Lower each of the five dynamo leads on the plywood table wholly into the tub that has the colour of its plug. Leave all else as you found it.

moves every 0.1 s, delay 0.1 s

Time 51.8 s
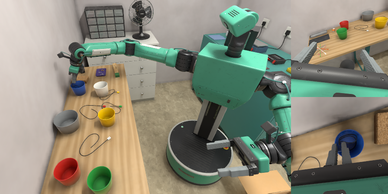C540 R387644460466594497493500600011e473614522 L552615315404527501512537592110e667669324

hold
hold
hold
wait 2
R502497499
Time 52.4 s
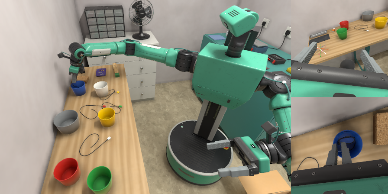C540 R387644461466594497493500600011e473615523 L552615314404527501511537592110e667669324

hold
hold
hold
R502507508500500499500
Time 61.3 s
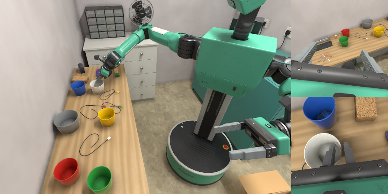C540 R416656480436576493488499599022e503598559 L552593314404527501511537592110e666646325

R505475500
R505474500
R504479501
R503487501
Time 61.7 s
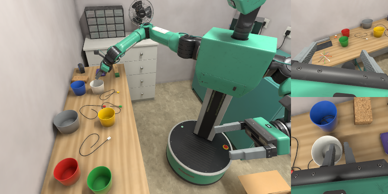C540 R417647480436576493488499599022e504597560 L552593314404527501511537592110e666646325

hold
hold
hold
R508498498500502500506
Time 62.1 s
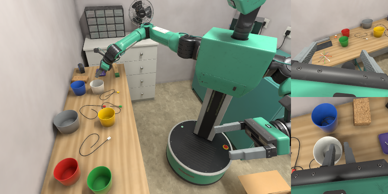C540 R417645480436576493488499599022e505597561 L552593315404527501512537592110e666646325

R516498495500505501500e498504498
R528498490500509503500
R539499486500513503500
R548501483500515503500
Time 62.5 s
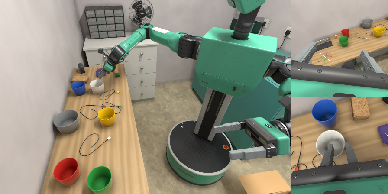C540 R424645478434575497496499600028e505598561 L552592315404527501511537592110e666646325

R552504482500515504500
R553511482501514503500e474499477
R550518483501512502500e470499472
R544523485500509502500e471499470
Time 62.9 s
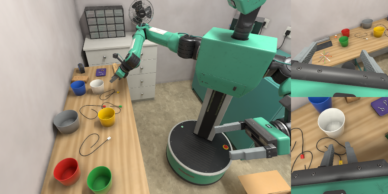C540 R447649469432572513519500598028e497597555 L552593314404527501511537592110e666646325

R538525487500507501500
R528521491
R517514495501502500500
R508506498
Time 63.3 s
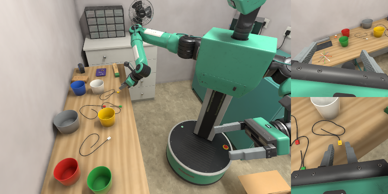C540 R460658464432571519527500596028e486597544 L552593314404527501512537592110e666646324

hold
R502499500
hold
R500499500
R496503502
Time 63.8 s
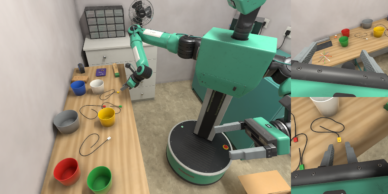C540 R462660464432570520528499596028e485597541 L552593315404527501511537592110e666646324

R492507503
R488510504
R486512505
R486513505
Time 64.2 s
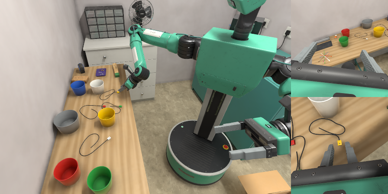C540 R458663465432570520528499596028e485596542 L552593314404527501511537592110e666646324

R489512504
R493509503
R496505502
R498502501
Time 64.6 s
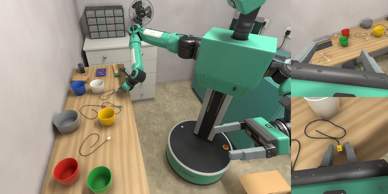C540 R453668466432570520528499596028e485596542 L552593314404527501512537592110e666646324

hold
hold
R502498500500500500472
hold
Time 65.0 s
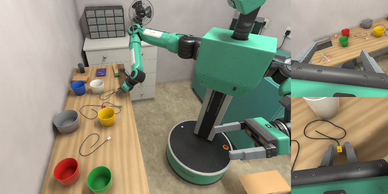C540 R452669466432570520528499596026e485596542 L552593315404527501512537592110e666646324

hold
hold
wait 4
Re498496497 Le500500500
hold
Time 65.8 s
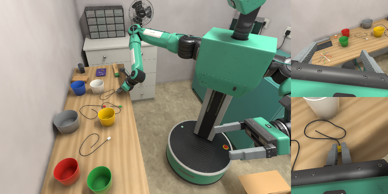C540 R452669466432571520528499596010e485596542 L552593314404527501511537592110e666646324

Re497494496 Le500500500
R501499500
Re497494496 Le500500500
hold
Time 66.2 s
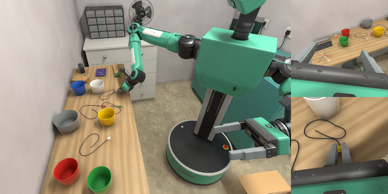C540 R452669466432571520528499596010e484594541 L552593314404527501511537592110e666646324

Re498494497
Re498494497
Re497492496
Re497492496
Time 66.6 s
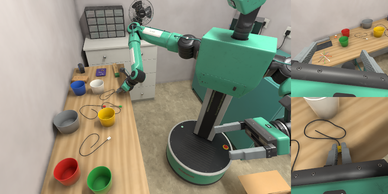C540 R452669466432571520527499596010e484593540 L552593315404527501511537592110e666646324

Re496492496
Re495486493
R502500501500500500500e495488493 Le499500500
R501499500e496490494
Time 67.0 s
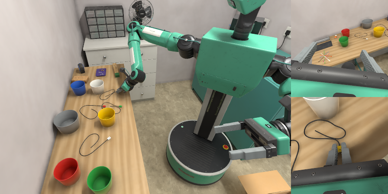C540 R452669466432570520527499596010e483591539 L552593314404527501511537592110e666646324

R501498500e497492496
R500489500e500492498
R498478499e503490503
R496466498500497501500e509486510
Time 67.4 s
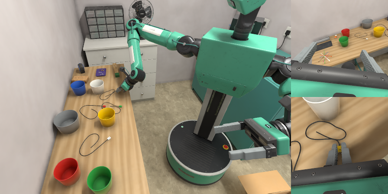C540 R452667466432570520528499596010e483586538 L552593314404527501511537592110e666646324

R493456497500494501500e514480514
R492451497500493501500
R490449496500492501500
R489450495500492502500
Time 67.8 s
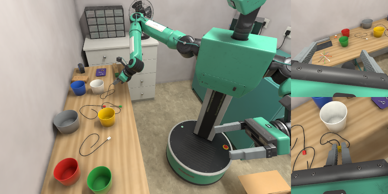C540 R449648465430570514520500598010e488578543 L552592315404527501511537592110e666646324

R489449495500492502500
R489450495500492501500
R489450496500492501500
R491450496500492502500
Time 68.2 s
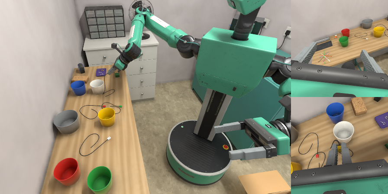C540 R443627463428569506507499600010e496570549 L552593314404527501511537592110e666646324

R493449497500492502500
R494448498500491502500
R497450498500491501500
R499452499500492502500
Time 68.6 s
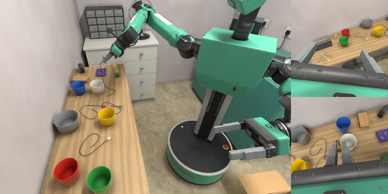C540 R440606461426567497495499600010e502567553 L552593315404527501512537592110e666646324

R500455499499492502500
R501461500499495502500
R502467500
R501475500500500501500
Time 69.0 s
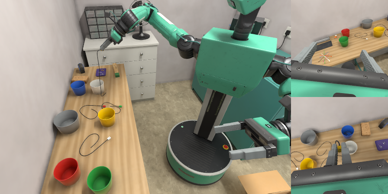C540 R440590461425566489486500599010e506565556 L552593315404527501511537592110e666646324

R501481499500500502500
R501481500
R502476500
R501465501
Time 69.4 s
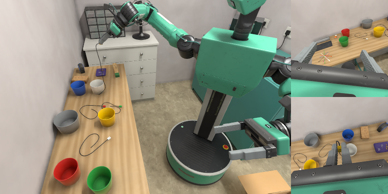C540 R440579461424564489486500599010e505565555 L552593314404527501511537592110e666646324

R501453500
R501448500
R501448500
R501458500
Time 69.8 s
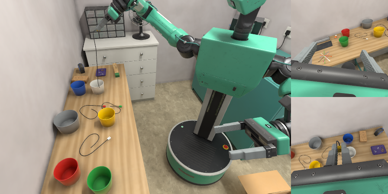C540 R440563461424565489486500599010e502562551 L552593314404527501511537592110e666646324

R502471500
R502485501
hold
hold
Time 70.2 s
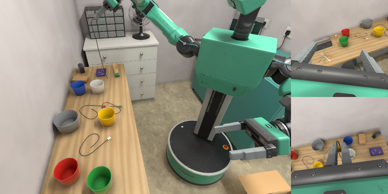C540 R440550461424564489485499599010e503555548 L552593314404527501511537592110e666646324

hold
hold
hold
hold
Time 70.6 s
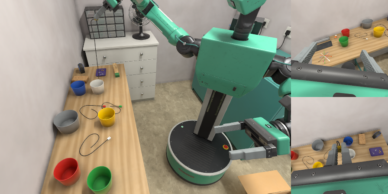C540 R440550461424564489485500599010e503555548 L552593314404527501511537592110e666646324

R502499501
hold
hold
hold
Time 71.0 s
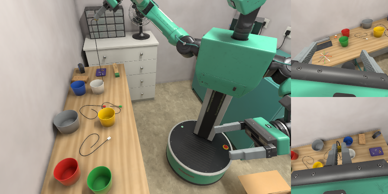C540 R440550461424564489485500599010e503555548 L552593315404527501511537592110e666646324

hold
hold
hold
hold
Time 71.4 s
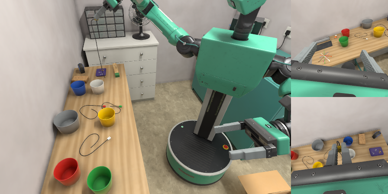C540 R440550461424564489485500599010e503555548 L552593314404527501512537592110e666646324

hold
hold
hold
hold
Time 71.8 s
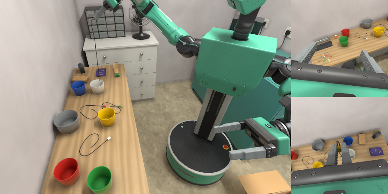C540 R440550461424564489485500599010e503555548 L552593315404527501512537592110e666646324

hold
hold
hold
hold
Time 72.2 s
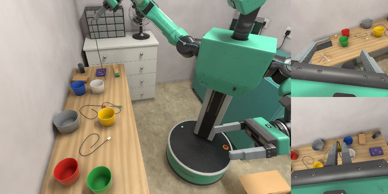C540 R440550461424564489485500599010e503555548 L552593315404527501512537592110e666646324

hold
hold
hold
hold
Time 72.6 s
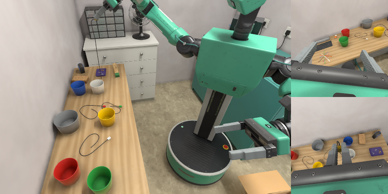C540 R440550461424564489485500599010e503555548 L552593315404527501511537592110e666646324

hold
hold
hold
hold
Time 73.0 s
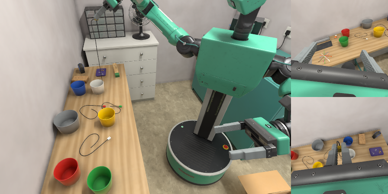C540 R440550461424564489485500599010e503555548 L552593315404527501511537592110e666646324

hold
hold
hold
hold
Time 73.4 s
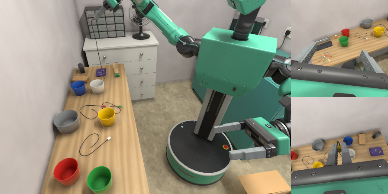C540 R440550461424564489486500599010e503555548 L552593315404527501512537592110e666646324

hold
hold
hold
hold
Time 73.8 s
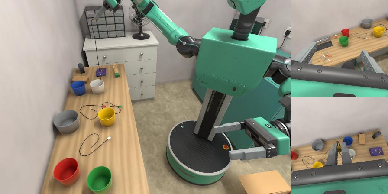C540 R440550461424564489485500599010e503555548 L552593314404527501512537592110e666646324

hold
hold
hold
R503499496500499498500
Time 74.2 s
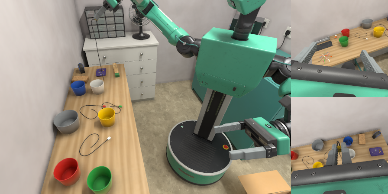C540 R440550461424564489485500599010e503555548 L552593315404527501512537592110e666646324

R504499492501498496500
R506499486501497496500
R507499482500496496500
R509499477500495497500
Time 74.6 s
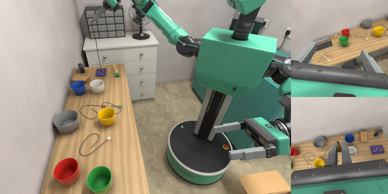C540 R441550456428568488482499598010e502552546 L552593314404527501511537592110e666646324

R510500472500494497500
R512500466500493499500
R513499461500492500500
R515499456500491500500
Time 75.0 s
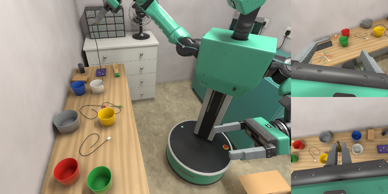C540 R445551446431571483475499597010e501545540 L552593315404527501511537592110e666646324

R516500452500490500500
R516500450499489500500
R515499450499489500500
R514499454499490500500
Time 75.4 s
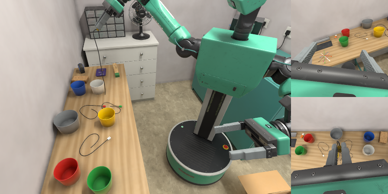C540 R451551423435571473460499592010e500536529 L552593314404527501511537592110e666646324

R514499459499491500500
R512499465499492500500
R510498470499493501500
R509499475500494501500
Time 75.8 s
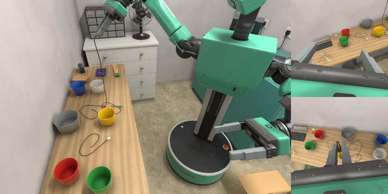C540 R456551407439571465450500587010e500528518 L552593314404527501511537592110e666646324

R507501480500495500500
R501509487501496498500
R496519495502497497500
R493532500502499496500
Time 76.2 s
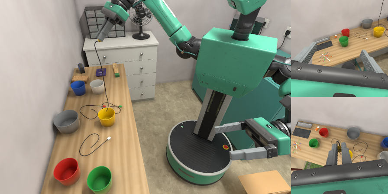C540 R457554398442572462444499583010e499526511 L552593314404527501511537592110e666646324

R492540502502500496500e484514497
R485540504502500497500
R480536506502500497500
R487533509502500497500
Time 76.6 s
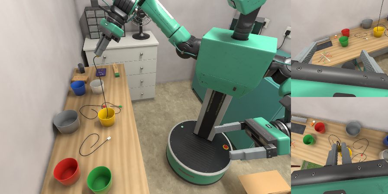C540 R453568398446576463443499582010e493531511 L552593314404527501511537592110e666646324

R498533513502500497500
R501534519502500498500
R497535523502500498500
R487535520502500497500
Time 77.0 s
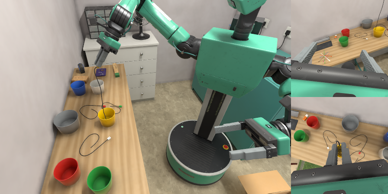C540 R449585405450579466443499582010e489539515 L552593314404527501512537592110e666646324

R478536514502500497500
R477538502502500497500
R482539491502500497500
R494540489502500498500
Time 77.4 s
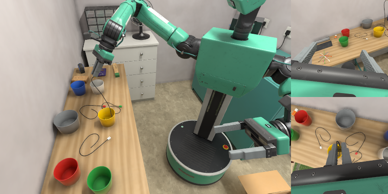C540 R440602408454583468443500582010e484548518 L552593315404527501511537592110e666646324

R505541493502500498500
R511540502503500496500
R512541508504500494500
R508539510504500493500e491513494
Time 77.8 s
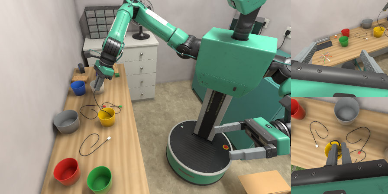C540 R441620406458586472443499582010e480549511 L552593314404527501512537592110e666646324

R503536508505500493500e490513491
R498528505505500492500e492507486
R495521500505500493500
R497518492505500493500
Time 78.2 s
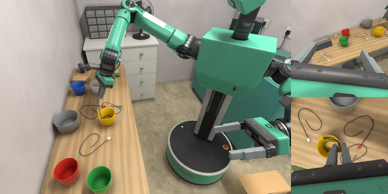C540 R441633409467591477443500582010e477554508 L552593315404527501511537592110e667646324

R503518484505500493500
R513519483505500493500
R521517485504500494500
R517510492502500496500 L502499501
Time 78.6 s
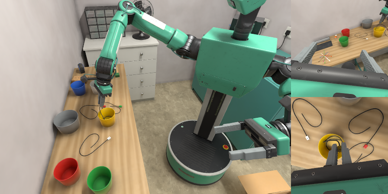C540 R443643402478596486443499582010e475552496 L552593314404527501511537592110e666646324

R508502498
hold
hold
hold
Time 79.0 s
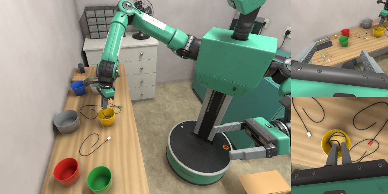C540 R446645401480597487443500582010e474552492 L552592315404527501511537592110e667646324

hold
R501498500
hold
R501499500
R501499500
hold
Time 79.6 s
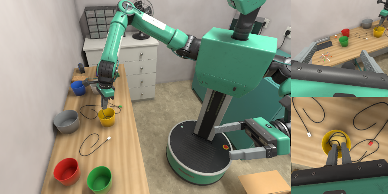C540 R446645401480597487443500582010e474552492 L552593314404527501511537592110e667646324

hold
R504508498501500499500
R507520496502500498500
R507530495502500498500
R506535496501500498500
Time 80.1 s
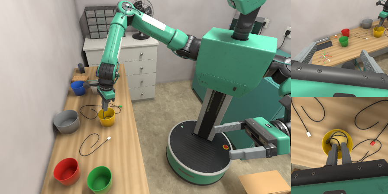C540 R447649400482598488443500582010e473552488 L552593315404527501511537592110e667646324

R505531498501500498500
R503525500501500498500
R502517501
R502509501
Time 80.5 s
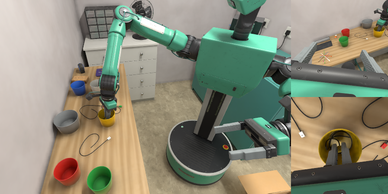C540 R449662398485598490443500582010e471557481 L552593314404527501512537592110e667646324

R501503501500500500500
hold
R501499500
hold
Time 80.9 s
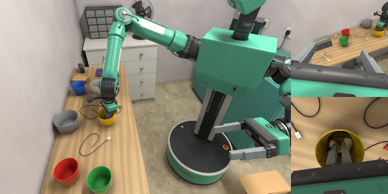C540 R449665398486598490443500582010e471558480 L552593314404527501511537592110e667646324

R501498500500500500510
R501498501500500500508
hold
hold
R501499500
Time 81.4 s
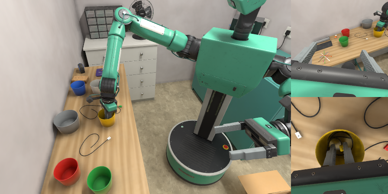C540 R449665398486598490443500582018e471558480 L552593314404527501511537592110e667646324

hold
hold
hold
hold
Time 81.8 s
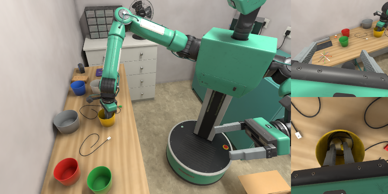C540 R449665398486598490443500582018e471558479 L552593314404527501511537592110e667646324

hold
hold
hold
R502494501
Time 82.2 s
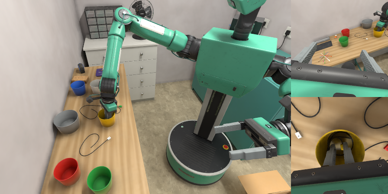C540 R449665398486598490443500582018e471558479 L552593314404527501511537592110e667646324

R503488501500500501500e501498504
R503477502499500502500
R504468502498500503510
R507459504497500504500
